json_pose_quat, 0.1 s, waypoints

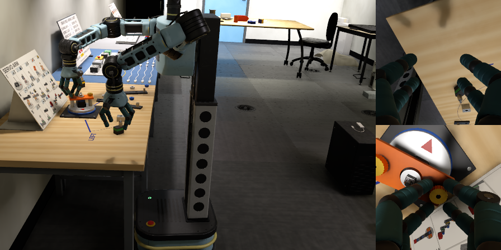R 523 -26 100, 0 0 -100, 71 70 0, 12, tips 19 -14 131, 19 14 131, -19 14 131, -19 -14 131. L 280 438 136, -6 -17 -98, 94 -34 0, 54, tips 19 35 131, 19 -35 131, -19 -35 131, -19 35 131. Base. Camera 201 1788 674, -12 -92 -37, -99 11 6
{"right": {"position": [0.523, -0.026, 0.100], "rotation": [0.001, -0.386, -0.922, 0.000], "gripper": 0.012, "thumb": [0.019, -0.014, 0.131], "index": [0.019, 0.014, 0.131], "middle": [-0.019, 0.014, 0.131], "ring": [-0.019, -0.014, 0.131]}, "left": {"position": [0.280, 0.438, 0.136], "rotation": [0.053, 0.816, 0.571, -0.072], "gripper": 0.054, "thumb": [0.019, 0.035, 0.131], "index": [0.019, -0.035, 0.131], "middle": [-0.019, -0.035, 0.131], "ring": [-0.019, 0.035, 0.131]}, "base": [0.000, 0.000, 0.000]}

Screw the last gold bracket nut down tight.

{"right": {"position": [0.524, -0.026, 0.100], "rotation": [0.001, -0.390, -0.921, 0.000], "gripper": 0.003, "thumb": [0.019, -0.009, 0.131], "index": [0.019, 0.009, 0.131], "middle": [-0.019, 0.009, 0.131], "ring": [-0.019, -0.009, 0.131]}, "left": {"position": [0.279, 0.438, 0.136], "rotation": [0.052, 0.817, 0.570, -0.071], "index": [0.019, -0.035, 0.132], "middle": [-0.019, -0.035, 0.132], "ring": [-0.019, 0.035, 0.132]}, "base": [0.000, 0.000, -0.001]}
